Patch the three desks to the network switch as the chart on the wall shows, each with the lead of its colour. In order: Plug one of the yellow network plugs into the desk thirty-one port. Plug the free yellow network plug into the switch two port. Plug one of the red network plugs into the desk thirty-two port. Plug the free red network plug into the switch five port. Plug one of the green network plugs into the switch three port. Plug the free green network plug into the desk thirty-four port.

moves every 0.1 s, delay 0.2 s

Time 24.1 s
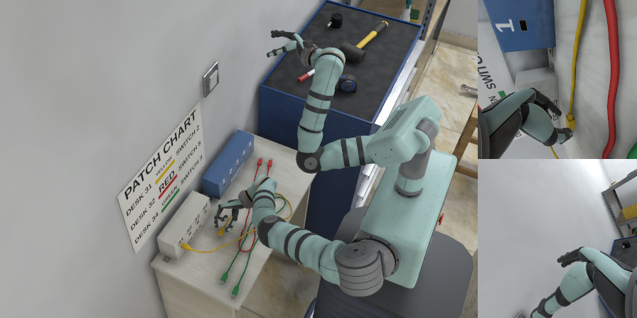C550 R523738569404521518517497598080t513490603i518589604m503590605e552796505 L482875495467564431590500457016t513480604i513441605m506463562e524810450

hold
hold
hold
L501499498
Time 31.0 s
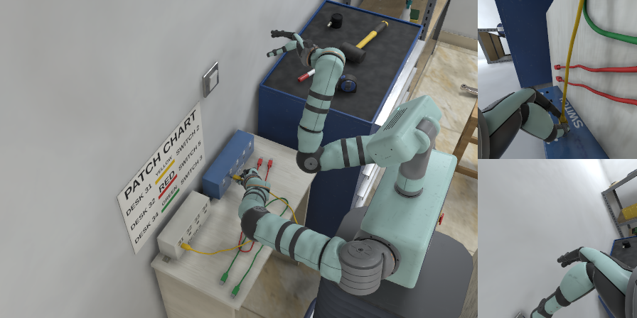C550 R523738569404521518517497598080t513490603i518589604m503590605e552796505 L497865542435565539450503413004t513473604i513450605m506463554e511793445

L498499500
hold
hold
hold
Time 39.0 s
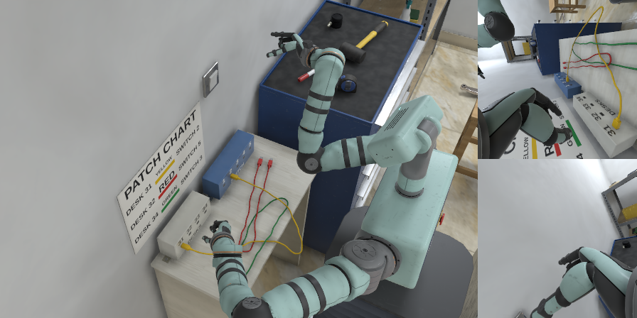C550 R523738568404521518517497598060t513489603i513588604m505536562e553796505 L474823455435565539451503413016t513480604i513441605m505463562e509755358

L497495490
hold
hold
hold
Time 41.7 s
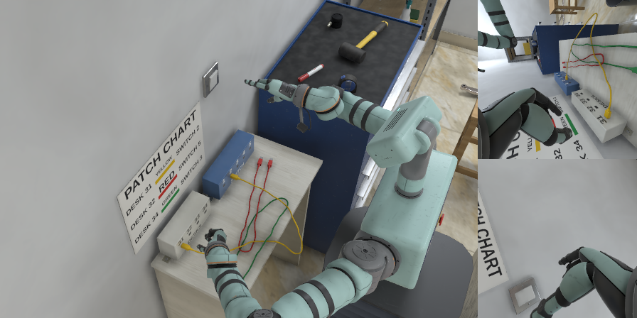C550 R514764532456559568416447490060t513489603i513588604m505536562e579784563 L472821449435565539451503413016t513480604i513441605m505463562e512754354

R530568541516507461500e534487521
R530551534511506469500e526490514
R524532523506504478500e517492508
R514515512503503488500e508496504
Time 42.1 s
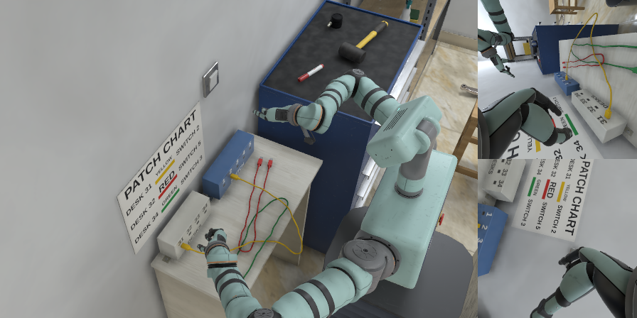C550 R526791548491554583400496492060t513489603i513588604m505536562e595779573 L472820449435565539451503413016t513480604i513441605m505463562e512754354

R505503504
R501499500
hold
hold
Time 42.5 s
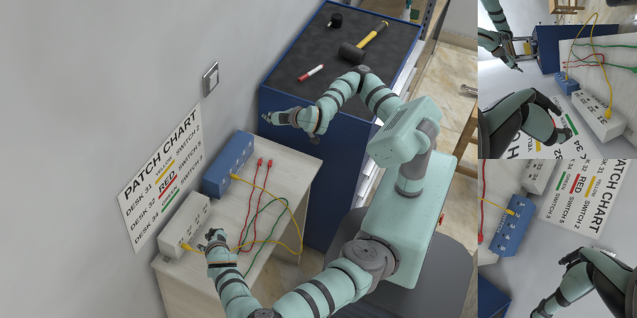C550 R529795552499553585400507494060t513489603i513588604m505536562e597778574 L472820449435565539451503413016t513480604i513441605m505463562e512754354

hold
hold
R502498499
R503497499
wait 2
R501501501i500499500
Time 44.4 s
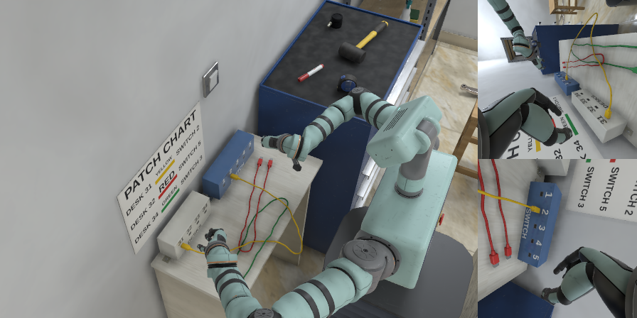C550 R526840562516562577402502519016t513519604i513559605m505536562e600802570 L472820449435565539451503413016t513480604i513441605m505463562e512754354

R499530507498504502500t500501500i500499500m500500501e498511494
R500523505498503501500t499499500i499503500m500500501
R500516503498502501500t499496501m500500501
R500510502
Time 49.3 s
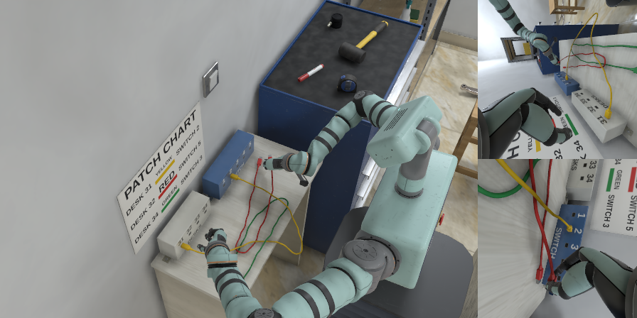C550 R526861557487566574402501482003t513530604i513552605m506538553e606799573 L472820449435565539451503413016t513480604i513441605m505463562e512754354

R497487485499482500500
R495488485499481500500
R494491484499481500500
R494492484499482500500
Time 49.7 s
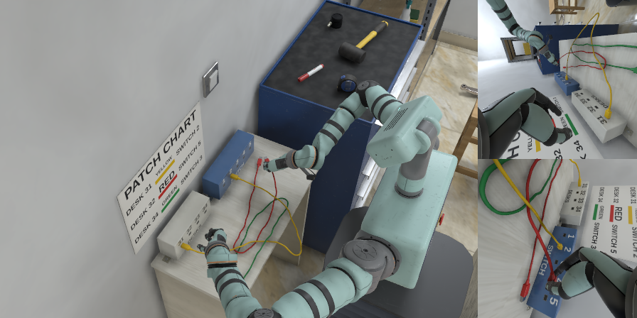C550 R523856550467567567411501455003t513530604i513552605m506538553e608792575 L472820449435565539451503413016t513480604i513441605m505463562e512754354

R493493484499482500500e495485502
R492494484499482500500
R492495484499482500500
R492497484499482499500
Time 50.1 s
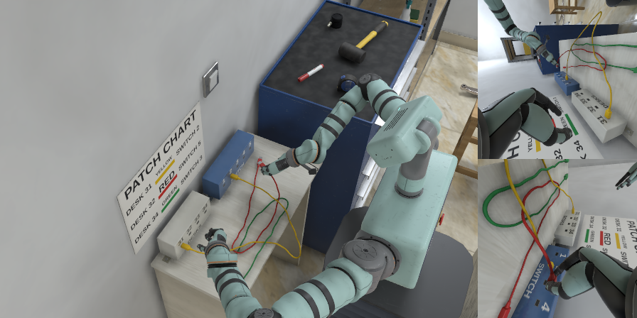C550 R519854543451567556425500434003t513530604i513552605m506538553e606786576 L472820449435565539451503413016t513480604i513441605m505463562e512754354

R490498482499482499500
R487498479499482500500
R482499472499486500500
R477501463500493500500
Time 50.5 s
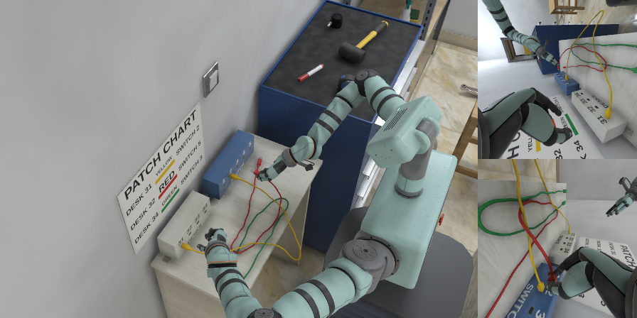C550 R514853535439568540446500416003t512530604i513552605m506538553e601783575 L472820449435565539451503413016t513480604i513441605m505463562e512754354

R473503458500498500500
R472504457e459510475
R472504457t503511496e460510471
R473505457e462511468
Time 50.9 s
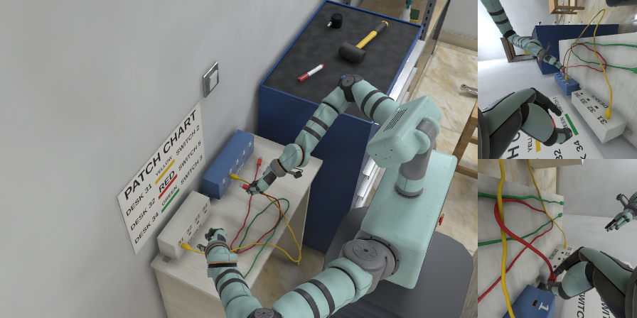C550 R503855518435568533454500411003t512530604i513552605m506538553e585787567 L472820449435565539451503413016t513480604i513441605m505463562e512754354

R473506458e465512466
R473506458e468512463
R472505458e470510460
R473505458e473509457
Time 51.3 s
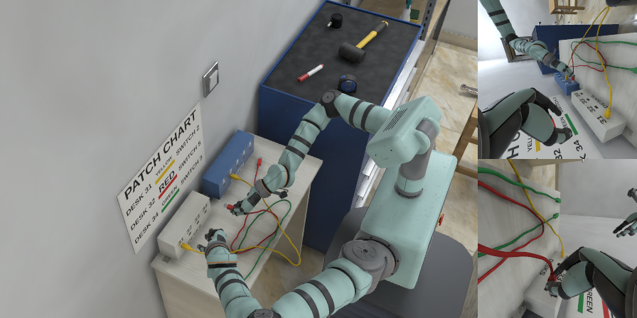C550 R488858497435568533454500411003t513530604i513552605m506538553e569791552 L472820449435565539451503413016t513480604i513441605m505463562e512754354

R475506461e477509457
R476506466e482509459
R478507477e487509465
R481508492e492507474
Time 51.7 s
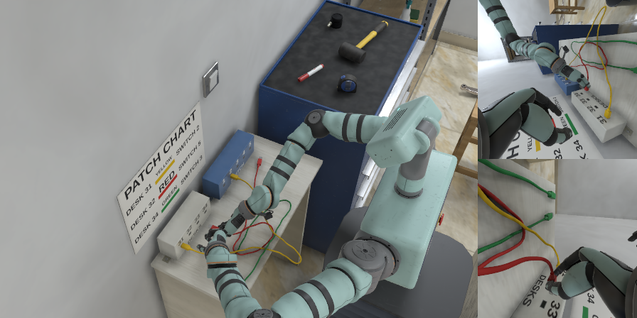C550 R477861481435568533454500411003t513530604i513552605m506538553e558795533 L472821449435565539451503413016t513480604i513441605m505463562e512754354

R485506502
R489502506
R494500505
R498499502
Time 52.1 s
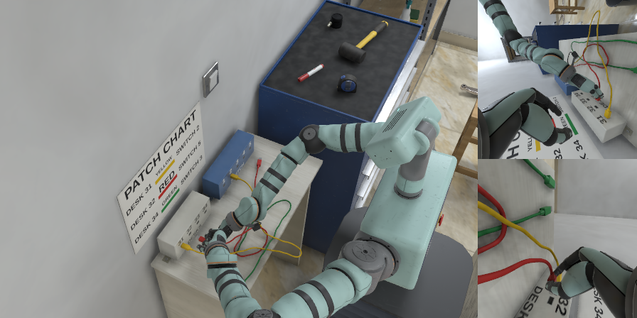C550 R469865478435568533454500411003t513530604i513552605m506538553e556797525 L472821449435565539451503413016t513480604i513441605m505463562e512754354

hold
hold
R501498501
hold
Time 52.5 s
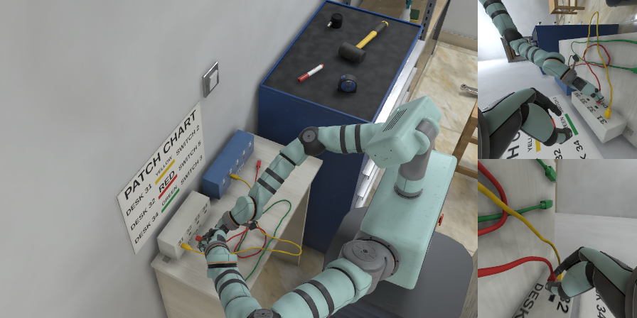C550 R467865478435568533454500411003t513530604i513552605m506538553e556797524 L472820449435565539451503413016t513480604i513441605m505463562e512754354

hold
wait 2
R501498501501502501500
R500498502501504502500
R499498501501505502500
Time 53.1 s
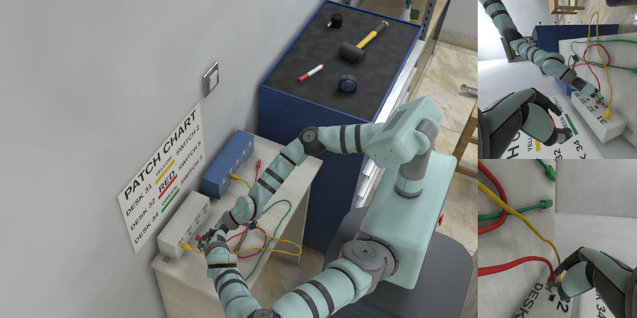C550 R467865479435568534454500411003t513530604i513552605m506538553e556797524 L472820449435565539451503413016t513480604i513441605m505463562e512754354

R499498501502504501500
R499498502
R499498502
R498498502
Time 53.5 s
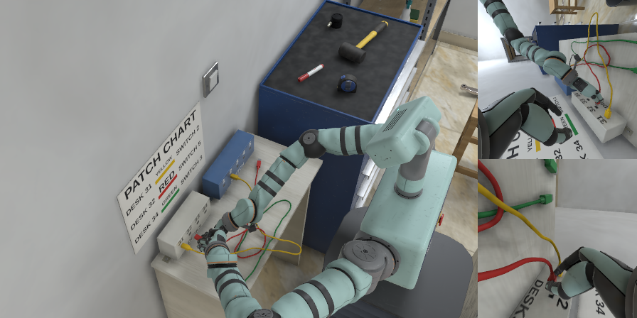C550 R466865480436566539448501414003t513530604i513552605m506538553e556798522 L472820449435565539451503413016t513480604i513441605m505463562e512754354

R498498503t501510497
R498498503
R498498502
R499498502
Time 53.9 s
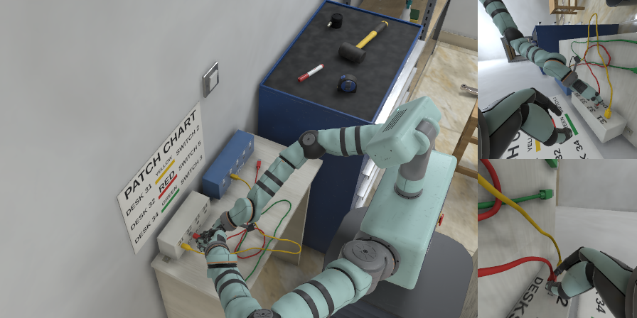C550 R464865481436566539448501414003t513529604i513552605m506538553e555798521 L472820449435565539451503413016t513480604i513441605m505463562e512754354

R499498503
R499499503
hold
hold
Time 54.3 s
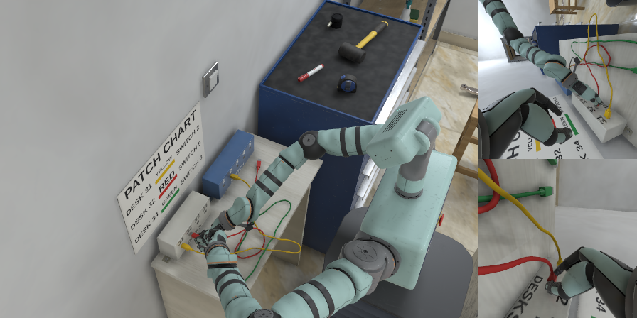C550 R463865481436566539449501414003t514529604i513552605m506538553e555798521 L472820449435565539451503413016t513480604i513441605m505463562e512754354

hold
hold
R499499503
R498499503
R497499504
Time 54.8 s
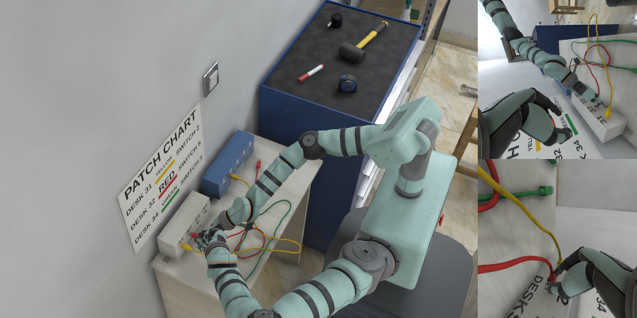C550 R463865481436566539449501414003t514529604i513552605m506538553e555798521 L472820449435565539451503413016t513480604i513441605m505463562e512754355

R497498504
hold
hold
hold
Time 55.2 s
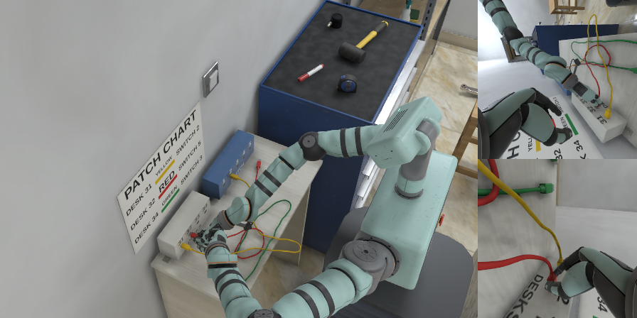C550 R462865481436566539449501414003t514529604i513551605m506538553e555798520 L472820449435565539451503413016t513480604i513441605m505463562e512754355

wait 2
R499499503t501520492i503481492m500500501
R498499504t503531484i506471484
R498499505t503533482i506469482
R497498506500501501500t503533482i507469482
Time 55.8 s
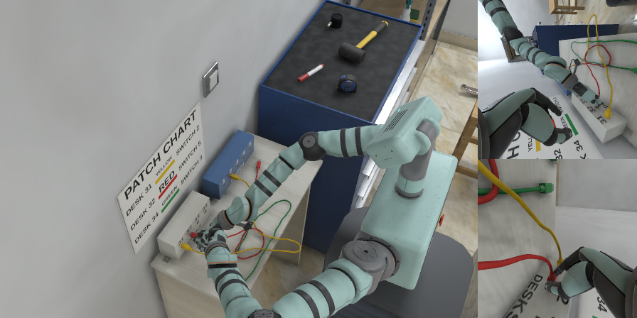C550 R462865481436566539449501414002t514529604i513551604m506538553e555798519 L472820449435565539451503413016t513480604i513441605m505463562e512754355

R496499506m500500499
R496499507
R495499508
R493499509
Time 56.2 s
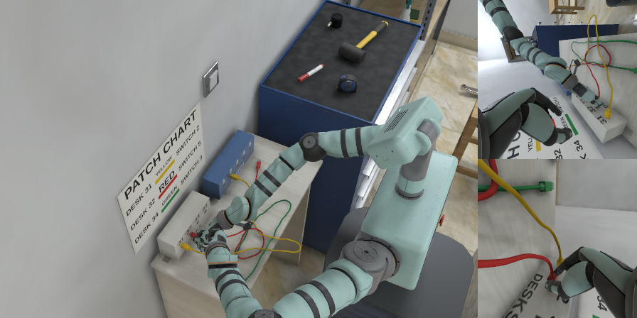C550 R462865482436566539449500414001t515530604i513551604m506538553e555799519 L472820449435565539451503413016t513480604i513441605m505463562e512754355

R493499509
R495499508
R495499508
hold
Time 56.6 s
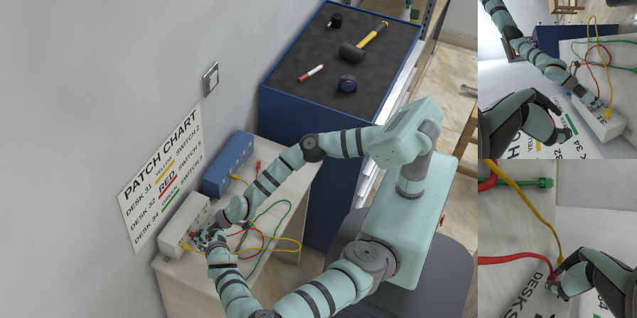C550 R461865482436566538449500414001t515530604i513551604m506538553e555798518 L472820449435565539451503413016t513480604i513441605m505463562e512754355

hold
R497499505
R500499502
R502499500t503533481
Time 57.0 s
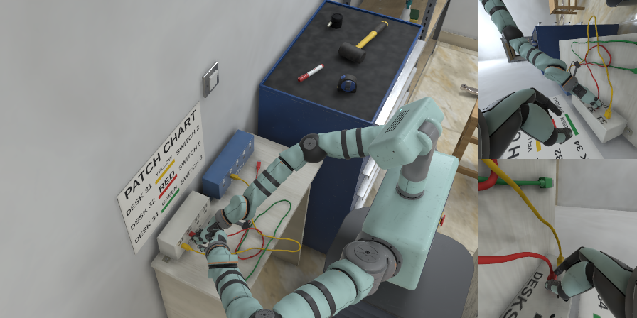C550 R461865482436566539449500414001t515530604i513551604m506538553e555798518 L472820449435565539451503413016t513480604i513441605m505463562e512754355

R503498499
hold
hold
R502497499500500500500t503526487i505476488
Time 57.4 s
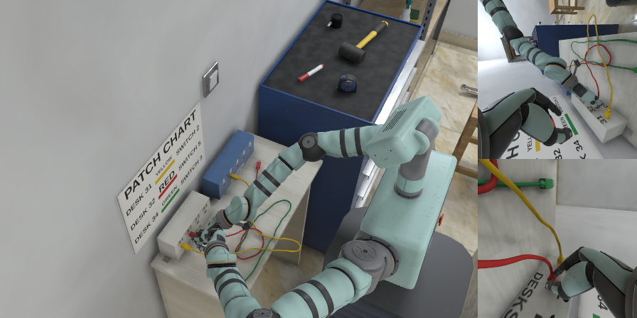C550 R461865482436566539448501414001t514530604i513551604m506538553e555799519 L472821449435565539451503413016t513480604i513441605m505463562e512754355

Rt501510497i502491497
R502498500t500499500i500501500
Rt500499500i500501500
Rt500499500i499502500
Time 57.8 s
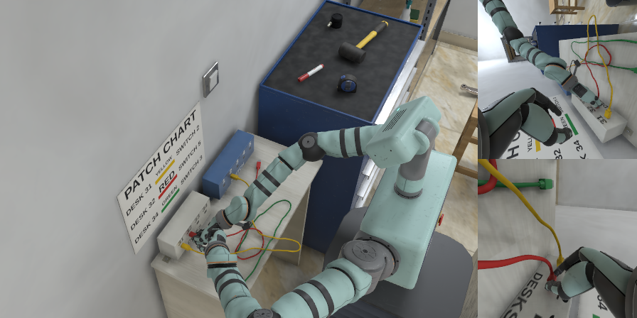C550 R461865482436566539448501414004t514528605i514551605m506538553e555798519 L472820449435565539451503413016t513480604i513441605m505463562e512754354

Rt500499500i500502500
Rt500494499i500506500m500500501
Rt500492499i500506500m500500502
Ri500504501m500498506
Rt499497501i500501501m500499507
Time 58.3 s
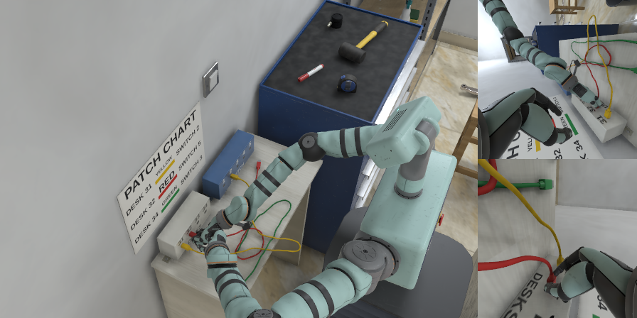C550 R461865482436566539448501414010t514524604i513556605m506538553e555798519 L472820449435565539451503413016t513480604i513441605m505463562e512754354

Rt499500501m500499506
R502498500m500500504
R503496500
R506489499
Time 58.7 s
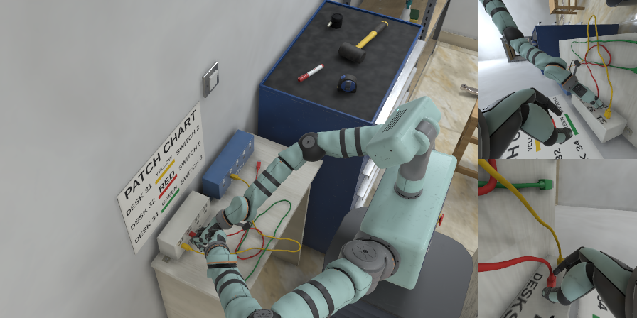C550 R461865482436566539448501414015t513519605i513559606m506536560e555798519 L472820449435565539451503413016t513480604i513441605m505463562e512754354

R509481499500501500500
R516474505500506500500e500482519
R523472514500511500500e504482526
R526480527500515500500e509491530
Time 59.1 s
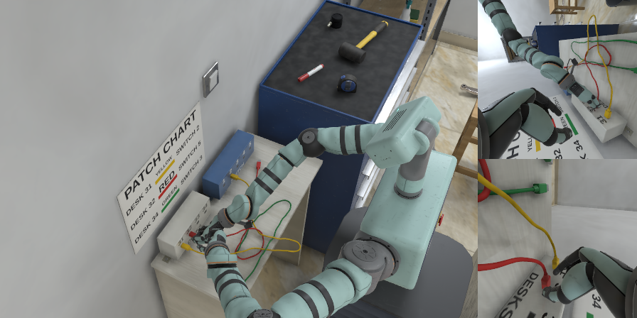C550 R465858482438566542445501417015t513520605i513559606m506536562e555793526 L472821449435565539451503413016t513480604i513441605m505463562e512754354

R525491535500515500500e512500529
R515497524500510500500e508502516
R505499509
hold
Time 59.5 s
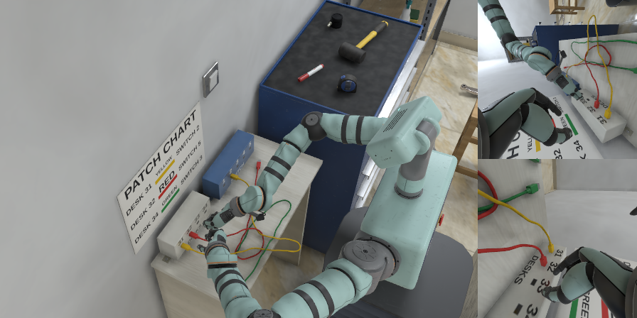C550 R475853493446566552431500428015t513520605i513559606m506536562e559791537 L472820449435565539451503413016t513480604i513441605m505463562e512754354

hold
R502498500
R502498500e494487495
Re489474489
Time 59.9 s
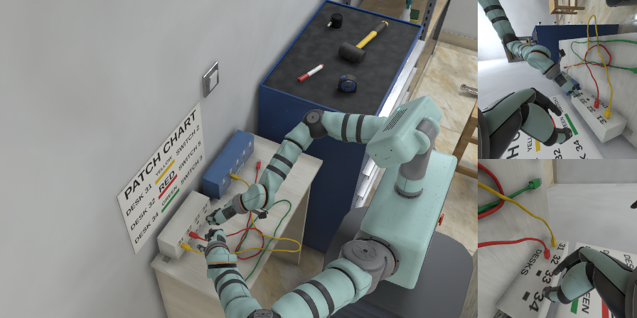C550 R475853494447566553430501429015t513520605i513559606m506536562e559791537 L472821449435565539451503413016t513480604i513441605m505463562e512754354

Re489471486
Re489472483
Re492478485
R502498501
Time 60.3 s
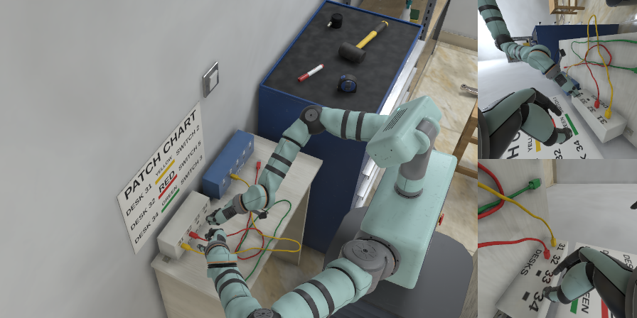C550 R475853494447566553430500429015t513520605i513559606m506536562e555779532 L472820449435565539451503413016t513480604i513441605m505463562e512754354

hold
R502499501500500500500
hold
hold
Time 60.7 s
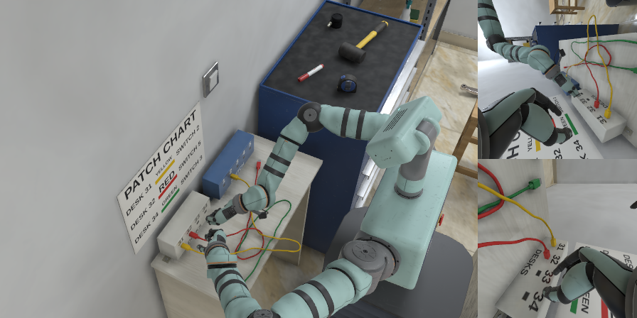C550 R475853494447566553430501429015t513520605i513559606m506536562e554777530 L472821449435565539451503413016t513480604i513441605m505463562e512754354

R507499512500505500500
R516499530500511500500e506497516
R523499541501515500500e509496521
R525499544501517500500e511498522
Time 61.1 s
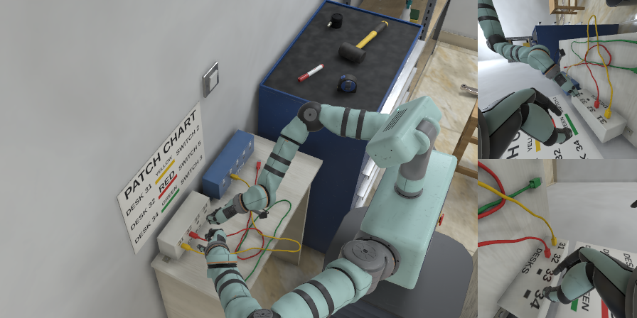C550 R478853500451566557424501435015t513520605i513559606m506536562e555776534 L472821449435565539451503413016t513480604i513441605m505463562e512754354

R525499543500517501500e512499522
R524498543500517501500e512500521
R524499543501517500500e513500521
R525499543501517500500e513500519
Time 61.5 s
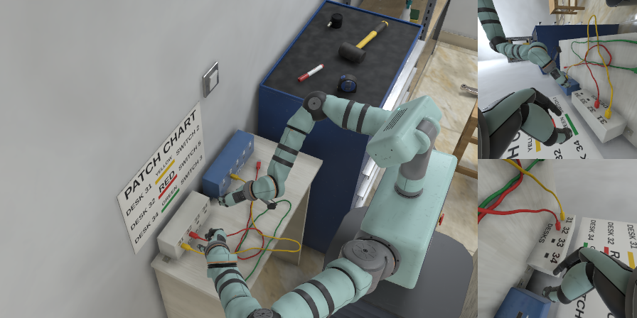C550 R488853517464566567412500453015t513520605i513559606m506536562e561775545 L472821449435565539451503413016t513480604i513441605m505463562e512754354

R525498543501518500500e514500518
R525498543501518500500e514500517
R525501543500517500500e514501516
R524504543500517500500e514504515
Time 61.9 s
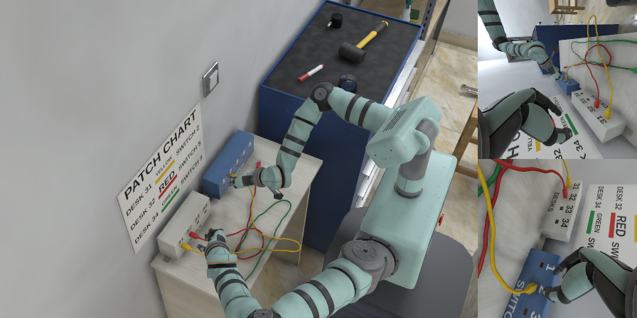C550 R499853537483565574403500477015t513520605i513559606m506536562e568775553 L472820449435565539451503413016t513480604i513441605m505463562e512754354

R521509539501516500500e511508511
R518515532501514500500e507513506
R514517525501511500500e504514503
R511516520500509500500
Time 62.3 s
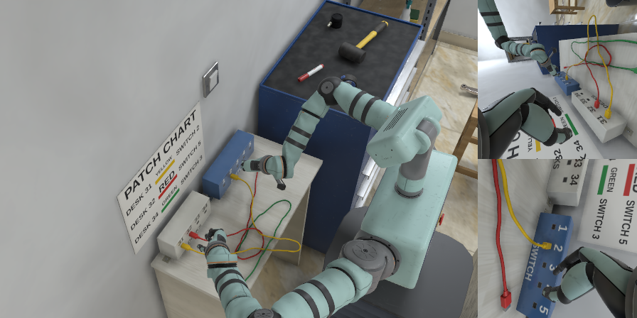C550 R509857555501565576400500502015t513520605i513559606m506536562e573778559 L472820449435565539451503413016t513480604i513441605m505463562e512754354

R509513514500507500500
R506508509
R504504505500501500500
R503500502500501500500
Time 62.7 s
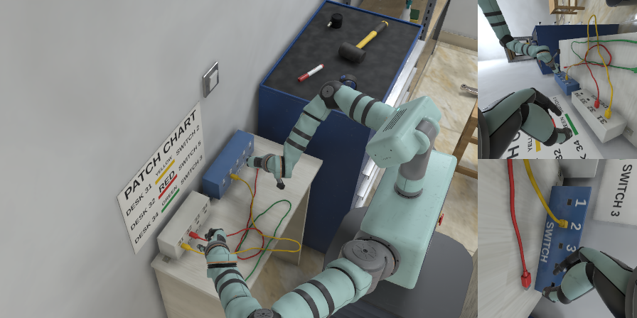C550 R514864562511565576401500514015t513520605i513559606m506536562e575783560 L472820449435565539451503413016t513480604i513441605m505463562e512754354

hold
hold
hold
R501509501
R501519502
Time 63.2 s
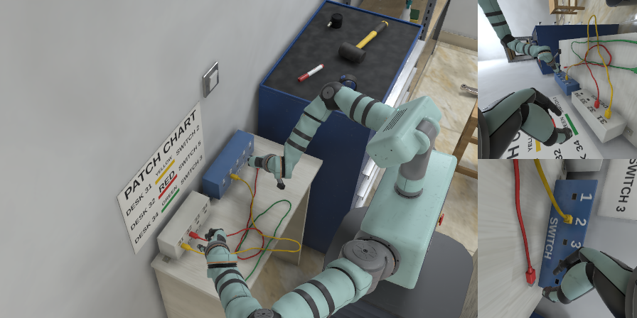C550 R515865563512565575401500515015t513520605i513559606m506536562e575783560 L472820449435565539451503413016t513480604i513441605m505463562e512754354

R501520501500501501500
R501517501
R501512500e497509494
R502507500e497504495
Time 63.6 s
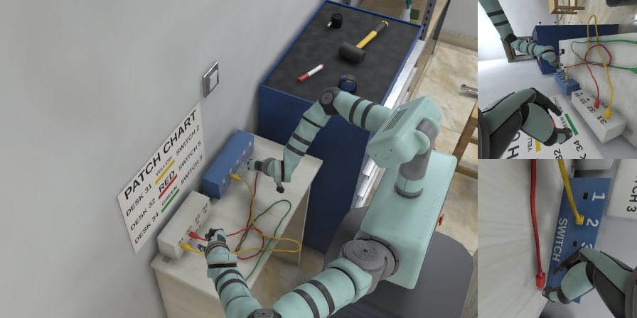C550 R514873564512565575401500516015t513520605i513559606m506536562e574790558 L472820449435565539451503413016t513480604i513441605m505463562e512754354

R502503500
hold
R501499500
hold
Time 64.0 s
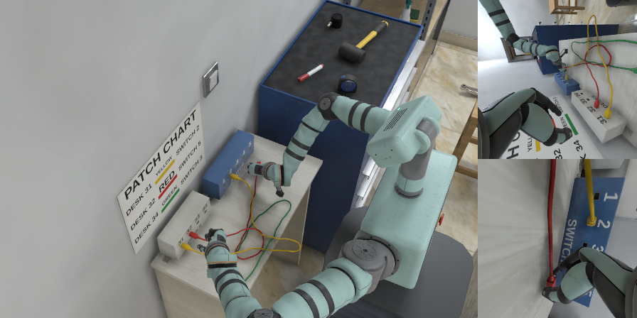C550 R515876564512565575401500516015t512520605i513559606m506536562e573791556 L472820449435565539451503413016t513480604i513441605m505463562e512754354

hold
Rt501506500i500494500
Rt500506500
Rt500506500i500494500
Rt500506500i500493500
Rt501506500i501493500
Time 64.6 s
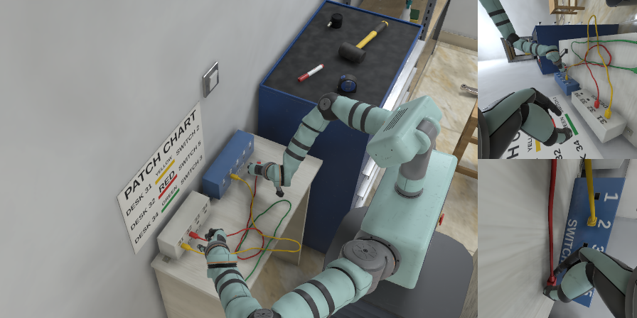C550 R514876564512565575401500516008t512524605i513554606m506536562e573791556 L472820449435565539451503413016t513480604i513441605m505463562e512754354

Rt501502499i501495499
Rt501506498i501493497
Rt501510497i502489496m500500498
Rt501509497i501493497m500500497
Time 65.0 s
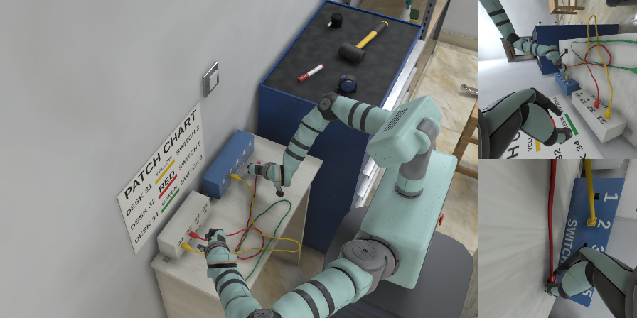C550 R514876564512565575401500516004t513526605i513551606m506536562e573791556 L472820449435565539451503413016t513480604i513441605m505463562e512754354

Rt501507498i501495498
Rm500500497
hold
Rm500500497
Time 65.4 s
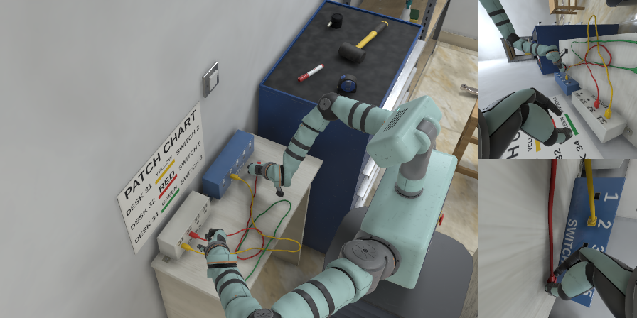C550 R515876564512565575401500516003t513527605i513551605m506536558e573791556 L472820449435565539451503413016t513480604i513441605m505463562e512754354

R503494499500498500500
R506487498500496500500
R508484498500492500500
R508486499499487500500i501493498m500501499
R508488499499484499500t501508498i501492498
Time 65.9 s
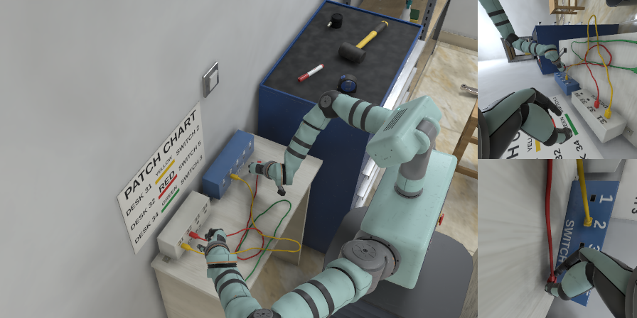C550 R516873563509565576401500511003t513527605i513551605m506536556e576787560 L472820449435565539451503413016t513480604i513441605m505463562e512754354

R509489500499483499500t501509497i501491497m500501498
R509489501499483500500t501511497i502489497e513482512
R510491502500483500500t501512496i502488496m500500498e513482511
R510491503499482500500t501513496i502487496e517485512
